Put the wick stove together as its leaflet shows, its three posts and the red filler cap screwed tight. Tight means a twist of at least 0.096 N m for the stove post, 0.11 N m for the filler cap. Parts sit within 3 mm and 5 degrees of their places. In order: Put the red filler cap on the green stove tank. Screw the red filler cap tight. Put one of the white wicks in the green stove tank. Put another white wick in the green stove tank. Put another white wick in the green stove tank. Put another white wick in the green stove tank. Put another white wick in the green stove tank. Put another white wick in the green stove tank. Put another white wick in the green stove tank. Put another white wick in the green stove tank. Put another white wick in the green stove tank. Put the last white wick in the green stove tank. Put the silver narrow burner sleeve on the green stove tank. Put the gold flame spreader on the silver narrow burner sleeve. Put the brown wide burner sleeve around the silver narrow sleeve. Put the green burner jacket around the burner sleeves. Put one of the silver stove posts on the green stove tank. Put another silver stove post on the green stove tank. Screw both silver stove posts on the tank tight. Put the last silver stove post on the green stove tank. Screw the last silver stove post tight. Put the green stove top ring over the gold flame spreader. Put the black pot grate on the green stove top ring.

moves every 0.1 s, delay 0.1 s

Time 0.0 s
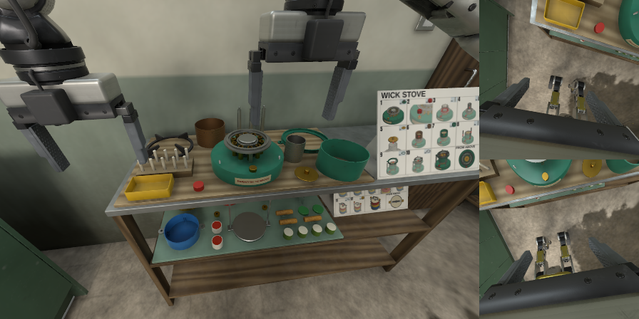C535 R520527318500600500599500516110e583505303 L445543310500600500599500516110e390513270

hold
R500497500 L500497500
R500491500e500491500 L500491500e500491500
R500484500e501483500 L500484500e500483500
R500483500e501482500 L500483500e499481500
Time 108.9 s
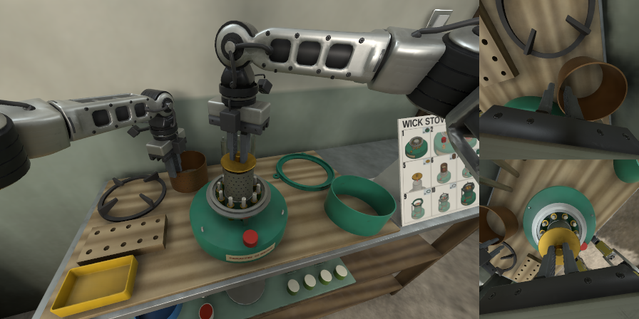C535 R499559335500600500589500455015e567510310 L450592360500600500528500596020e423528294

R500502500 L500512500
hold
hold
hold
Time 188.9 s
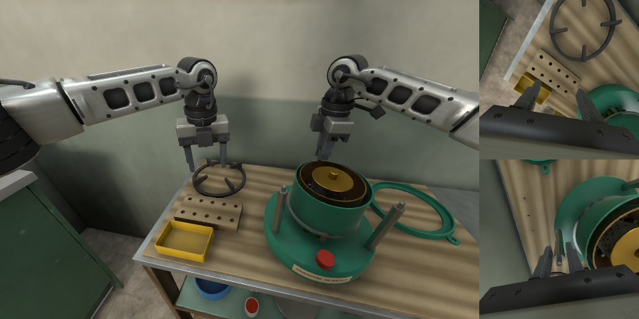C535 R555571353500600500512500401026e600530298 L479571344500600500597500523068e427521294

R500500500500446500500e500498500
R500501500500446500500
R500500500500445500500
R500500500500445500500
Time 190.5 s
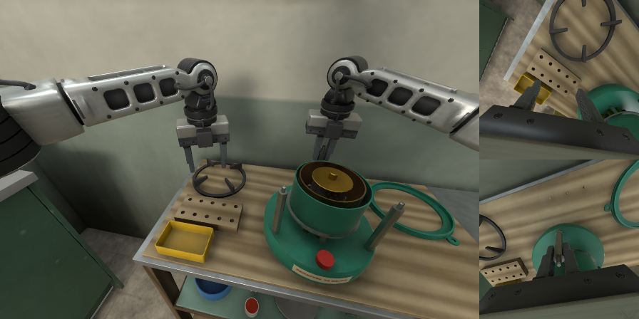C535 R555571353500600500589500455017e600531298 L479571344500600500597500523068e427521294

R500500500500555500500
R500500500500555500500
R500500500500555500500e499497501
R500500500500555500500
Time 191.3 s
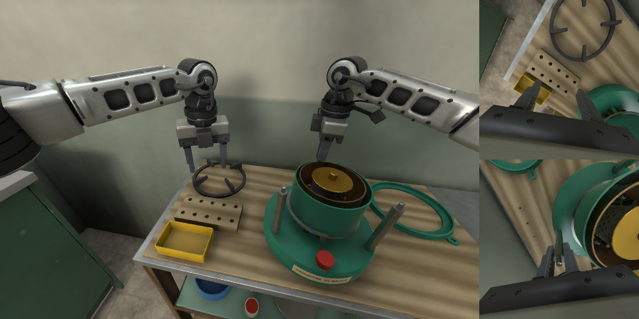C535 R555571353500600500450500413017e600531298 L479571344500600500597500523068e427521294

R500499500500555500500e499497501
R500499500500555500500
R500499500500556500500
R500499500500556500500
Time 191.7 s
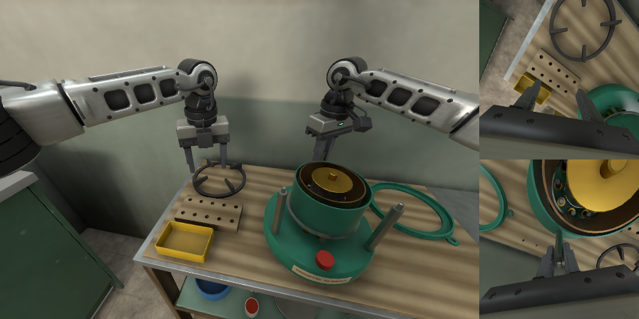C535 R555572353500600500403500478017e600530298 L479572344500600500597500523068e427521294

R500499500500555500500
R500499500500555500500
R500499500500555500500e501497498
R500499500500555500500
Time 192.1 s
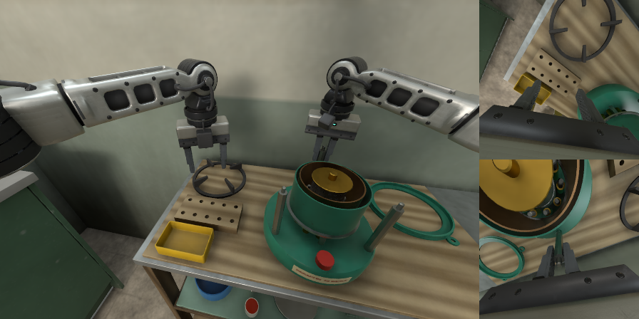C535 R555571353500600500417500556017e600529298 L479571344500600500597500523068e427521294

R500499500500555500500
R500499500500551500500
R500499500500532500500
R500499500500512500500
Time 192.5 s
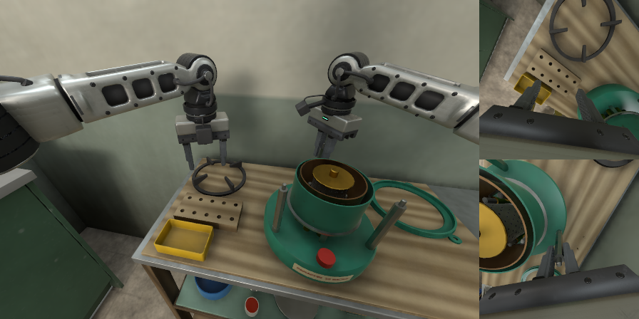C535 R555570353500600500470500596017e600528298 L479569344500600500597500523068e427520294

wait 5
R500498500
hold
hold
R500498500500523500500
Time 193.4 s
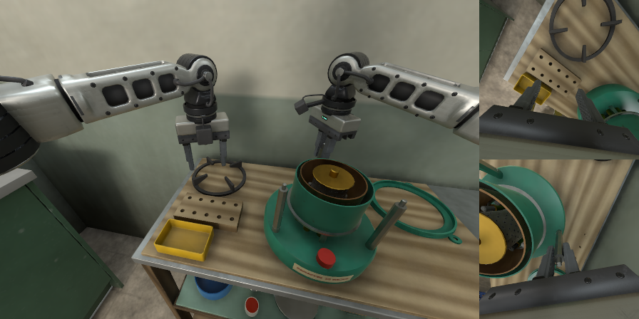C535 R555570353500600500472500596017e600528298 L479569344500600500597500523068e427520294

R500498500500546500500
R500498500500554500500
R500498500500551500500
R500498500500532500500
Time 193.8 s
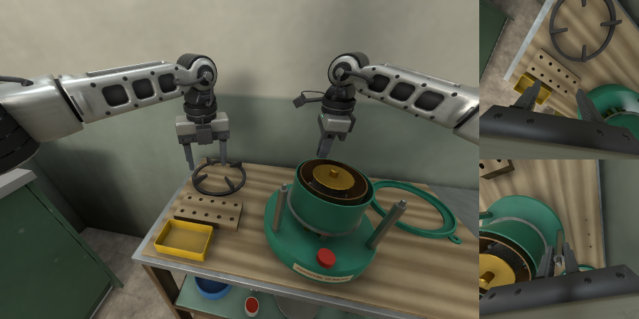C535 R555570353500600500542500591017e600528298 L479569344500600500597500523068e427520294

R500499500500508500514
R500499500500479500509e500496500
R500499500500457500500
R500501500500447500500
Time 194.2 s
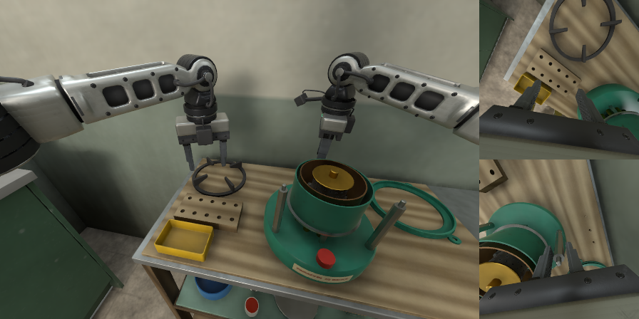C535 R555570353500600500521500598026e600528298 L479570344500600500597500523068e427521294

R500501500500445500500
R500500500500445500500
R500500499500445500500
R500501500500445500500
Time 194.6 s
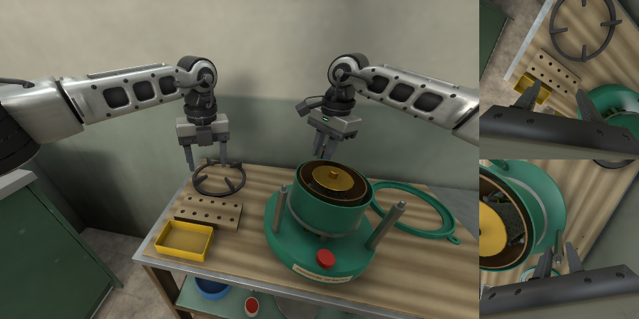C535 R555570353500600500443500582026e600529298 L479570344500600500597500523068e427521294

R500500500500445500500
R500500500500445500500
R500500500500445500500e500497500
R500500500500445500500
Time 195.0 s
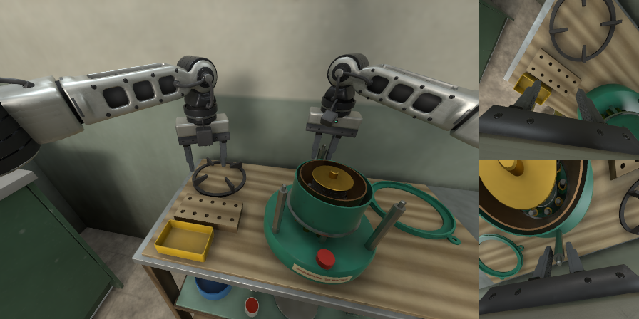C535 R555571353500600499401500515026e600529298 L479571344500600500597500523068e427521294

R500500500501445500500
R500501500500445500500
R500500500500445500500
R500499500500445501500
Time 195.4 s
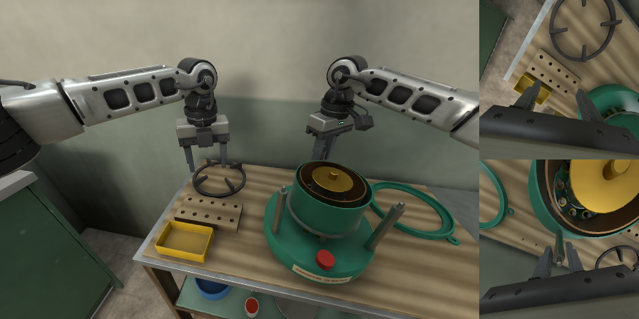C535 R555571353500600500421500438026e600530298 L479571344500600500597500523068e427521294

R500500500500445501500
R500500500500445500500
R500500500500445500500
R500500500500445500500
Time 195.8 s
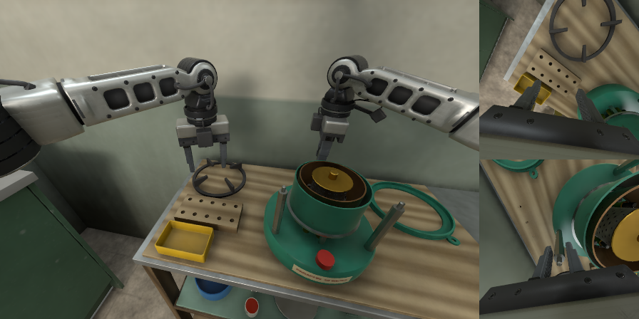C535 R555571353500600500491500400026e600530298 L479571344500600500597500523068e427521294

R500500500500445500500
R500500500500445500500e501497498
R500500500500445500500
R501499500500445500500
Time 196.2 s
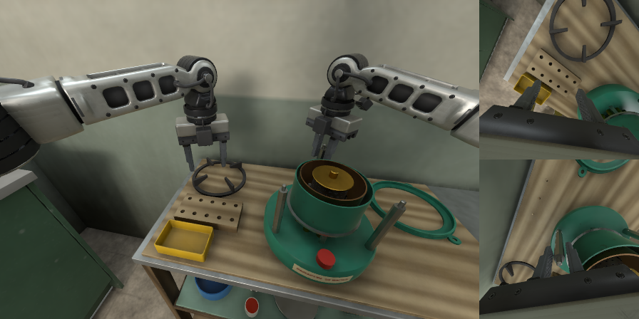C535 R555569353500600500567500425026e600528298 L479569344500600500597500523068e428520294

R500499500500445500500
R500501500500445500500
R500500500500445500500
R500500500500445500500
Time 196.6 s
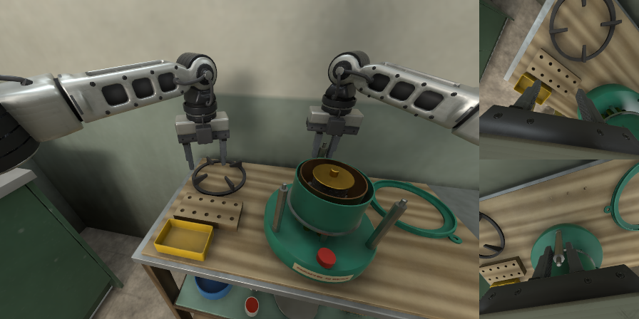C535 R555569353500600500600500498026e600529298 L479569344500600500597500523068e428520294

R500500500500449500500
R500500500500468500500
R500500500500491500484
R500500500500520500500e501495499
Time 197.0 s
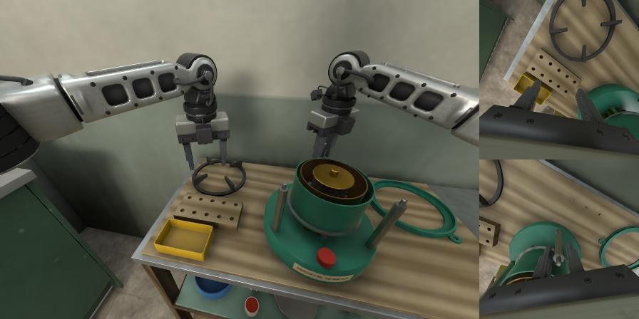C535 R555569353500600500590500544025e600529298 L479569344500600500597500523068e428520294

R500500500500543500500
R500500500500554500500
R500500500500555500500
R500500500500555500500
